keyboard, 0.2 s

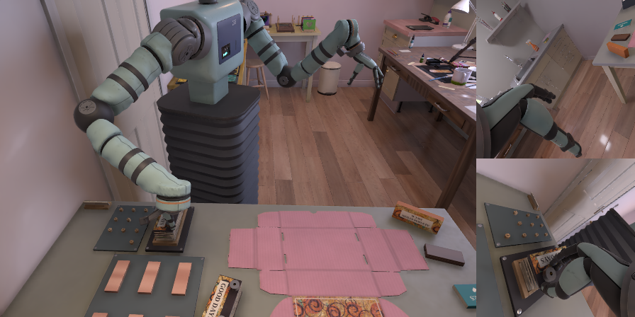R -209 619 592, 0 100 0, -40 0 92, 32, tips 12 17 104, 20 62 106, 6 62 105. L 457 403 1061, 0 100 0, -92 0 40, 81, tips 13 10 103, 18 -89 104, 3 -90 105. Base. Camera 1519, -1 57 82, 100 3 0

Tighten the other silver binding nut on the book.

R> a1 f1 q4
